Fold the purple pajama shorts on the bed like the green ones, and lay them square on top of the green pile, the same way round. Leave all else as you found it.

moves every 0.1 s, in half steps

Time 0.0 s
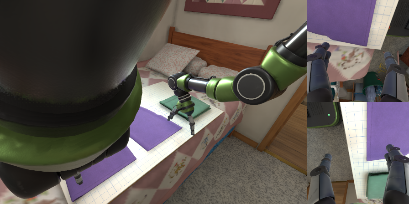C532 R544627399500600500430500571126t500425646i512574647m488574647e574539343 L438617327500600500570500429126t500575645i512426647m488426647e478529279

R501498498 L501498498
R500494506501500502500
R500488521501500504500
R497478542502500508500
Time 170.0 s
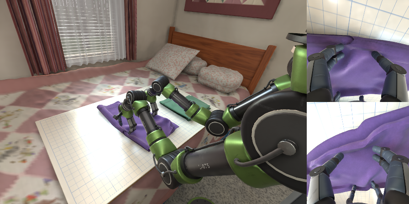C532 R501641442500600500570500428067t500457646i512541646m488542646e585610388 L470647409500600500422500562066t500542645i512459647m488459647e527612326

R499510498t500504500i500496500m500496500
R500510500t500497500i500502500m500501500
R502510499
R502510499
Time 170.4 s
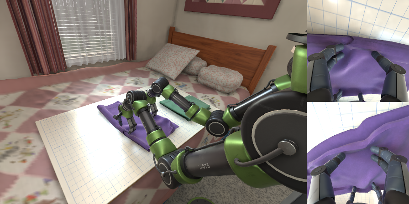C532 R500643442500600500570500428062t500460645i512539646m488540646e585610388 L470647409500600500422500562066t500542646i512459647m488459647e527612325

hold
hold
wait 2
R502500499
R502502499
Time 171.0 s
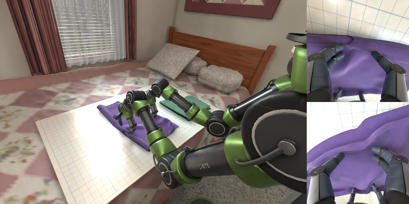C532 R500644442500600500570500428065t500458645i512540646m488541646e585611388 L470647409500600500422500562066t500542646i512459647m488459647e527612325

R502504499
R501506498
R499506498
R499506498
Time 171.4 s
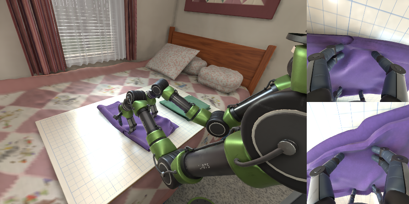C532 R500645442500600500570500428065t500458645i512540646m488541646e586611388 L470647409500600500422500562066t500542646i512459647m488459647e527612325

R502506499
R502504499
R502506499
hold
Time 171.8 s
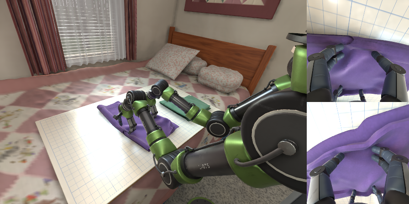C532 R500646442500600500570500428065t500458645i512540646m488541646e586611388 L470647409500600500422500562066t500542646i512459647m488459647e527612325

R501506498
R501506498
R502506499
R502508499500498500500i500501501 Lm500500499
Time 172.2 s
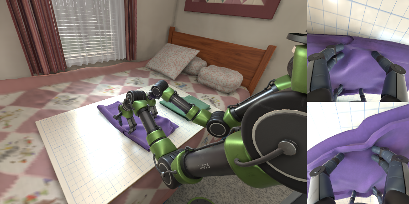C532 R500647442500600500570500428065t500458645i512540646m488541646e586611387 L470647409500600500422500562066t500542646i512459647m488459647e527612325

R502498499500500500500 L500498500m500500499
Rm500500501 Lm500499500
Lm500500501
Ri500502501m500501501 L502500499
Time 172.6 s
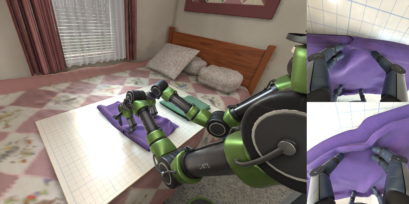C532 R500647442500600500570500428065t500458645i512540647m488541647e586611388 L470647409500600500422500562066t500542646i512459647m488459646e527612326

Ri500502500
Li500501499
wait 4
R501504498 L501502498
Rm500501500 L501504498i500500501
R502504499
R502506499 L500504500
L500506500
Rt500499501m500501500 Lt500500499i500499500
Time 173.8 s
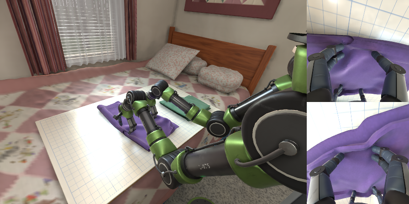C532 R500647442500600500570500428066t500458645i512541647m488541647e586611388 L470647409500600500422500562066t500542646i512459647m488459647e527612326

Rm500501499
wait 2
Rt500501499i500499500m500499500 Lt500498500i500501500
Rt500508498i500493499m500493500 Lt500492500i500506500m500506500
R502506499500498500500t500516497i500488498m500487499 Lt500485499i500511499m500511499
Rt500519497i500485499m500485499 Lt500484498i500513499m500513499
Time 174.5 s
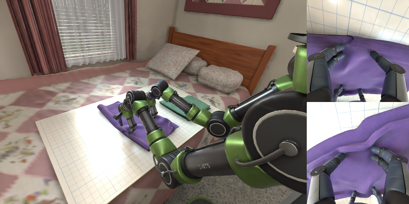C532 R501647442500600500570500429056t500464644i512537646m488537646e586611388 L470647409500600500422500562056t500536645i512462646m488462646e527612326

R500504500t500516497i500486498m500486498 Lt500483497i500515498m500515498
R500504500t500509499i500490499m500490499 Lt500490498i500511499
R500504500t500503500i500493500m500494500 L499506498t500495499i500507499m500507499
Rt500497502i500499501m500500501 Lt500502501i500500501m500501500
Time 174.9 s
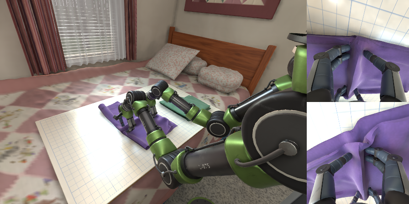C532 R501648442500600500571500429029t500478642i512525644m488524644e586611388 L470648409500600500422500562030t500522642i512475645m488475645e527612326

Rt500491503i500505502m500506502 Lt500509502i500495501m500495501
Rt500488503i500508502m500509502 Lt500512503i500492502m500492502
Rt500488502i500509502m500510502 Lt500511502i500492502m500492502
Rt500490501i500509501m500509501 Lt500508502i500492502m500492502
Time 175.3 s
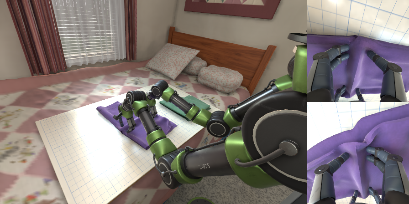C532 R500647442500600500571500429040t500471645i512528646m488528646e586611388 L470647409500600500422500562042t500531645i512472645m488472645e527612326

Rt500492501i500508501m500508501 Lt500506501i500492502m500492502
Rm500507501 Li500492501
Rt500499500i500501501m500501501 Lt500499500i500499501m500499501
Rt500509499i500494500m500494500 Lt500492498i500506499m500505499
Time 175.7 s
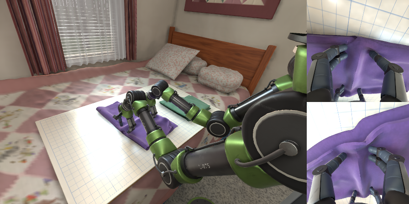C532 R500647442500600500571500429051t500465645i512532646m488532646e586611388 L470647409500600500422500562051t500536646i512468647m488468647e526612326

Rt500518496i500488498m500487498 L503506497t500484496i500512498m500511498
Rt500523493i500484496m500483496 Lt500479494i500516496m500515496
Rt500520494i500483496m500483496 Lt500481494i500516496m500516496
R500502500t500509498i500489498m500490498 L500504500t500489497i500511498m500511498
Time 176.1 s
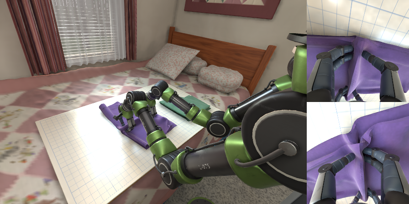C532 R501648442500600500571500429012t500487640i512517643m488517643e586611388 L470648409500600500422500562016t500515640i512483643m488482643e527612325

R500502500t500500502i500496501m500496501 Lt500497501i500505501m500505501
Rt500496504m500499502 L501502498t500502503i500501502m500500502
R502504499t500495503i500502502m500500502 L501504498t500503503i500499502m500499502
Ri500502502m500501501 Lt500503502
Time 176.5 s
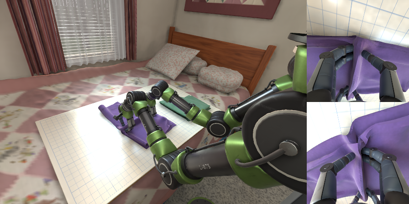C532 R501648442500600500571500429013t500485643i512515644m488515645e586611388 L470648409500600500422500562016t500517643i512484645m488484644e527612325

R500506500t500496502m500501501 L500508500t500503502m500498502
Ri500503502m500502501
Rt500496502 Lt500502501i500498501
Rt500495502i500505502m500504502 Lt500503501i500496501m500495501
Rt500491502i500508502m500508502 L501506498t500506501i500492501m500492501
Rt500490502i500510502m500510502 Lt500507501i500491501m500490501
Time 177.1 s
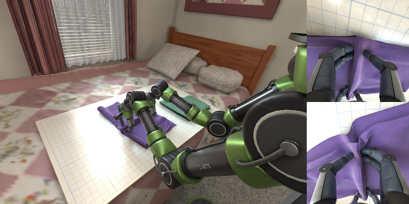C532 R500647442500600500571500429019t500481644i512517645m488518645e586611388 L470648409500600500422500562023t500522645i512481645m488482645e527612326

Rt500490502i500511502m500510502 L501506498t500507501i500491502m500490502
Rt500491502i500511502m500510502 Lt500506501i500492502m500491502
R504506499t500491502i500510502m500509502 Lt500505501i500492502m500492502
Rt500492501i500509501m500509501 Lt500504501i500492502m500492502
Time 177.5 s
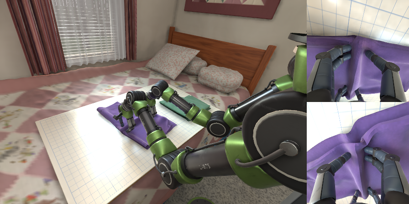C532 R500647442499600500571501429031t500475645i512524646m488523646e586611388 L470647409500600500422500562033t500527645i512477646m488477645e527612326

Rt500499501i500502501m500502501 Lt500501500i500497501m500497501
Rt500507498i500495499m500495499 Lt500491498i500505500m500505500
R501506498t500515496i500489498m500488498 Lt500483494i500512497m500512497
Rt500522492i500483495m500482495 L501506498t500479492i500516495m500515495
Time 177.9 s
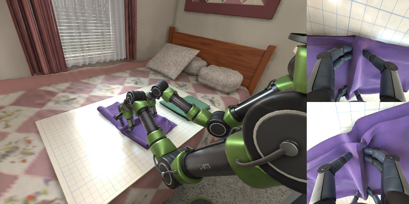C532 R501647442500600500571500429021t500482643i512520645m488520645e586611388 L470648409500600500422500562018t500517642i512481645m488482644e527612326

Rt500523490i500481494m500480493 Lt500480492i500517495m500517495
Rt500516494m500485495 Lt500487496
R500502500t500506499i500494499m500493498 L501502498t500495500i500507500m500506500
Rt500500502i500498501m500497501 L501504498t500500502i500503501m500502501
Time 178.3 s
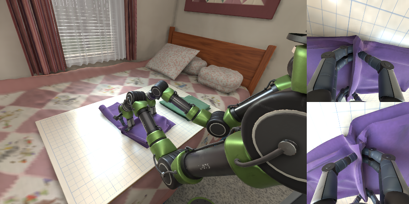C532 R500648442500600500571500429004t500491640i512512643m488512643e586611387 L470648409500600500422500562002t500509640i512489644m488489643e527612325

R502504499t500498502i500499501m500499501 Lt500502502i500501501m500500501
R502506499t500497502i500501501m500500501 L499508498t500503503i500500501m500499502
Rt500496502i500501501m500501501 Lt500504503i500499501m500498502
Rt500496502i500502502m500502501 Li500498502m500497502
Rt500497502i500503502 L501506498i500498501m500498501
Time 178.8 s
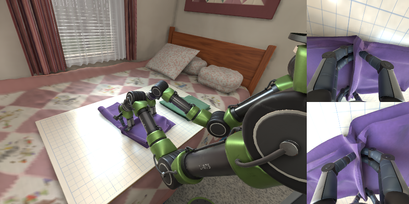C532 R500648442500600500571500429008t500487643i512512644m488512644e586611387 L470648409500600500422499562007t500512643i512488645m488489645e527612325

Rt500496502m500503502 Lt500503501i500497501m500496501
Rt500495502i500505502m500505502 L501508498t500505502i500495502m500494502
Rt500494502i500506502m500505502 Lt500506502i500494502m500493502
Rt500494502i500506502m500506502 Lt500506502i500494502
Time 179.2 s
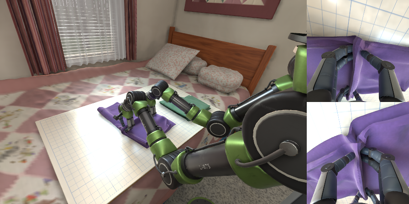C532 R500647442500600500571500429013t500485644i512514645m488514645e586611388 L470647409500600500422499562013t500517645i512486645m488486645e527612325

Rt500494502i500506502m500506502 L501506498t500505501i500493502m500493502
R502506499t500497501i500504501m500503501 Lt500501500i500498501m500497501
Rt500504499i500498500m500497500 Lt500496499i500502500m500501500
Rt500510496i500493498m500492498 Lt500491497i500506499m500505499
Rt500514494i500490497m500489496 Lt500487495i500509497m500509498
Rt500517492i500487495m500486494 Lt500484493i500512496m500512496
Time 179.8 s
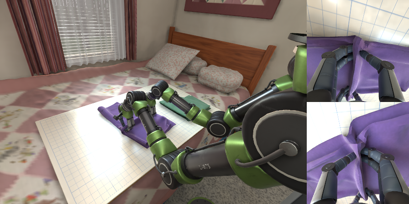C532 R501648442500600500571500429005t500490642i512511644m488512645e586611388 L470648409500600500422500562006t500512643i512488645m488488645e527612325

Rt500517492i500486495m500485494 Lt500483492i500514494m500513495
Rt500520489i500482492m500481492 Lt500480489i500517492m500516492
Rt500522487i500480491m500480491 L499506498t500478487i500519491m500518491
Rt500523487 Lt500477486i500521490m500520490
Rm500480490
L501508498
Rt500523486
Ri500480491 L501506498
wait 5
R501502502 L499502498
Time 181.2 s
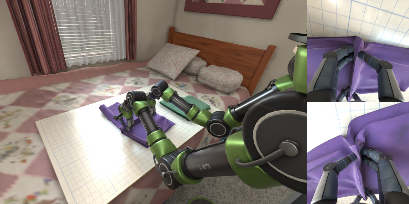C532 R501647442500600500571500429000t500492641i512509644m488510644e586611388 L470648409500600500422500562000t500507641i512490644m488491644e527612325

R501496502 L499498498
R501488502502502501500m500479490 L499490498
R502480499 L501480498
R502474499i500480490 L501472498501500502500
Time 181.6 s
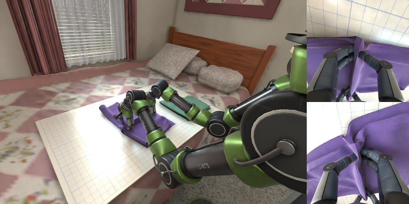C532 R500646442500600501570501429000t500493641i512509644m488509644e586611387 L470646409500600500422500562000t500506641i512491645m488491644e527612326

R502468499 L501468498
R502468499501500502500 L502468499502500501500i500521489
R502466499t500523486 L502468499502500501500
R502468499502502501500 L499468498m500520490
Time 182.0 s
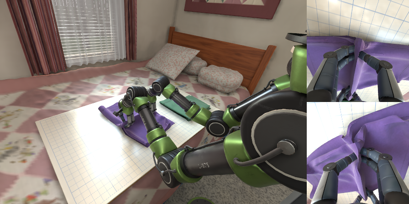C532 R500640442499600501570502429000t500492641i512509644m488509645e585611388 L470640409499600501422498562000t500506641i512491645m488491644e526611326

R500468500 L499468498501500502500
R502470499502502501500m500479489 L499468498
R502468499i500480490 L501468498501500502500
R502468501 L502468499
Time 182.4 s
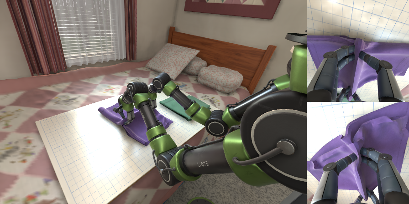C532 R500635442498600502569503428000t500493641i512509644m488509645e585610388 L470635409498600502422497562000t500506641i512491645m488491644e526611327

R502468499501500502500 L501468498502500501500
R502466501502500501500 L501468498
R502468499502502501500 L499468498
R502470499502502501500 L499468498501500502500
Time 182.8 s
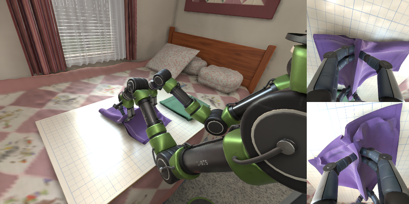C532 R500629442497600503569504428000t500493641i512509644m488509645e583609389 L470629409497600503422496562000t500506641i512491645m488491644e525610328

R502472499 L499472498
R502476499 L501476498
R502482499 L501482498
R502488499 L501488498
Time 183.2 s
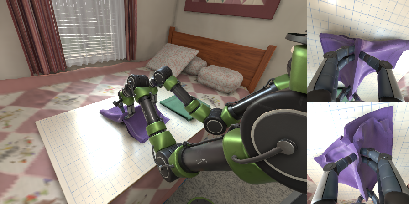C532 R500626442497600504569505427000t500493641i512509644m488509645e582609389 L470626409497600503422496562000t500506641i512491645m488491644e525609329

hold
hold
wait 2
R502494499501500502500 L499494498
R502488501 L500488500502500501500
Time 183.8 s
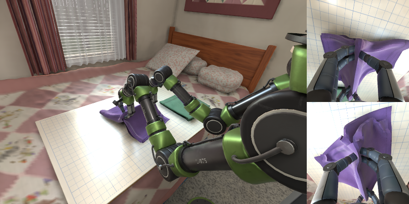C532 R500625442496600504569505427000t500493641i512509644m488509645e582608389 L470625409497600503422496562000t500506641i512491645m488491644e525609330

R502482501 L500482500
R502478501502502501500 L500480500
R500472500 L498474501501500502500
R500470500 L498470501
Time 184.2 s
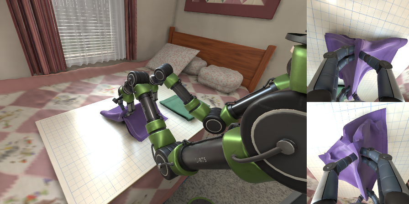C532 R500621442496600505568506427000t500493641i512509644m488509645e582608389 L470621410496600504422494562000t500506641i512491645m488491644e524608330

R500464500502500501500 L498466501502500501500
R500462500 L498462501502500501500
R500460500503502503500 L498460501
R500460500 L498460501501500504500
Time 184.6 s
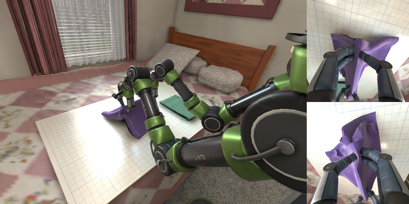C532 R500615443494600506567508427000t500493641i512509644m488509645e580606390 L469615410495600505422493562000t500506641i512491645m488491644e523607332

R500460500 L498460501
R502460501501502502500 L498460501503502503500
R502460501 L498460501
R501460502502502501500 L498460501
